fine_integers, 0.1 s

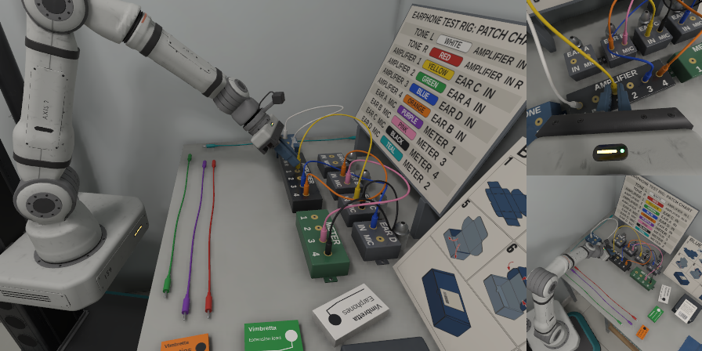R 603 203 870, 71 -5 -70, -6 -100 1, 10. Camera 640 -533 1281, -14 84 -53, 99 15 -1
60296,20265,87047,28674,-794,11973,1025

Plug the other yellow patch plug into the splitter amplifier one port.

60337,20298,86756,28715,-791,11897,17
